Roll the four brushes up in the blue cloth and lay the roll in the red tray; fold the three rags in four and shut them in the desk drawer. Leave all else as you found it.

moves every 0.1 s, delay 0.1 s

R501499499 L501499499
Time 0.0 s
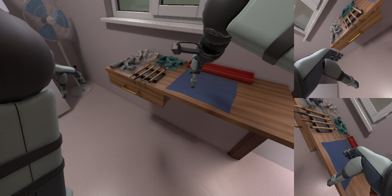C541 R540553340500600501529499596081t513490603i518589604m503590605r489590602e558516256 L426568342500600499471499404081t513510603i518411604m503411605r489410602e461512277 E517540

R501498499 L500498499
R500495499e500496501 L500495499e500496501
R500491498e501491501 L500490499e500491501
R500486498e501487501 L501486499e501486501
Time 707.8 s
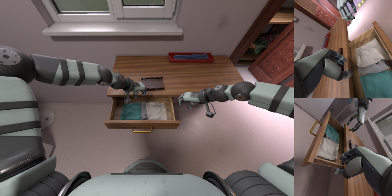C555 R551635332500600507413496550029t512518604i518560605m503560605r489561602e614555271 L489633346500600507414504450030t512482604i518439605m503439605r489439602e420543299 E500555

hold
hold
hold
R483501504500496501500t500504500i500498500m500497500r500497500 L499508497499505500500t500496500i500503500m500503500r500504500
R467504510500492503500t500506500i500496500m500495500r500495500 L500516496499511500500t500495500i500504500m500505500r500506500
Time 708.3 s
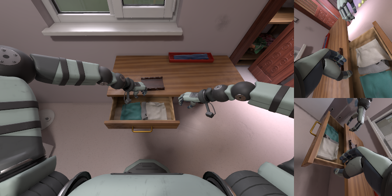C555 R550635332500600507413496549029t512518604i518560605m503560605r489561602e614555271 L489633346500600507413504450030t512482604i518440605m503439605r489439602e420543299 E500555

R460506512500490504500e477503534 L500520497498513500500t500495500i500504500r500506500
R461507512500491504500t500505500i500496500m500495500r500495500e478506531 L500520498498513501500t500496500i500504500m500505500r500506500
R465508510500491504500t500504500i500496500m500495500r500495500e477508529 L501519496499513501500t500496500i500504500m500505500r500506500e505517508
R468509508500490504500t500504500i500496500m500495500r500495500 L502517496499513500500i500504500m500505500r500506500
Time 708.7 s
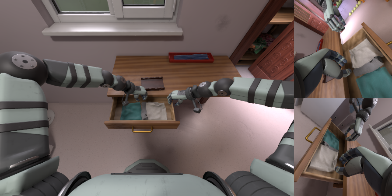C555 R534638337493600506407492537017t512525605i517555605m503554605r489555602e605555283 L490642344500600504405502468018t512476604i518445605m503446605r489447602e422549301 E500555

R471509507500490504500t500504500i500496500m500495500r500495500 L501517497498513500500t500496500i500504500m500505500r500506500
R473510508500491504500t500504500i500496500m500495500r500495500 L501517497498513501500t500496500i500504500m500505500r500506500
R476512508500491504500t500505500i500496500m500495500r500495500 L501517497498513501500t500496500i500505500m500505500r500506500
R480512507501491504500t500505500i500496500m500495500r500495500 L502516498499513500500t500496500i500505500m500505500
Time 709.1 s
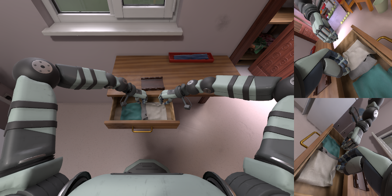C555 R523642341488599504404487525008t512529605i517551605m503549605r489549602e596559294 L490649343500600502401501484009t513472604i518449605m503451605r489454603e425555305 E500555

R484513505501492503500t500505500i500496500m500495500r500495500 L502515499499510500500t500496500i500505500m500505500
R486514504500493503500t500505500i500496500m500496500 L501514499499507500500t500496500i500505500m500504500
R488515503500494503500i500495500 L501514499t500496500i500505500
R489517503501496503500i500495500 L501514499t500496500
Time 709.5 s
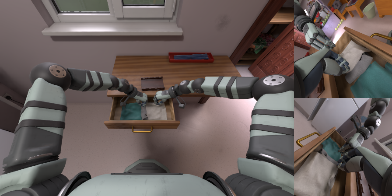C555 R515649344482598502402482512000t513535605i518546605m503542605r489543602e588564299 L491656343500600499400500500000t513467604i518456606m503457605r489458603e429560307 E500555

R490519503501496503500t501508497i500496498m500497498 L502513499t501494498i500504498m500502499
R491521503500496503500t501514495i499494497m500496498 L502513499t502484494i499510496m500505498
R493523503500496503500t501509497i500497498m500498499 L502513498t502482492i499511495m501505497
R494524502500496502500t501504499i500498499m500499500 L502512499t501492497i499506498m500502499
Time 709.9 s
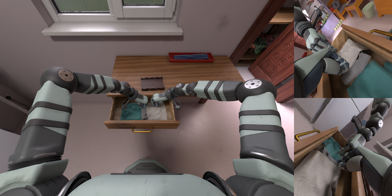C555 R511656345478598501403478506000t512537604i518544605m503541605r489543602e583572303 L492662343500600499400500500000t513464604i518457605m503459605r489458603e431565308 E500555

R496526501501496502500 L502511499t501499500i499503499m501500500
R497525500501497502500 L502510499i498503499m500501500
R499515499500498502500 L501506499t500499499i499503499m500501500
hold
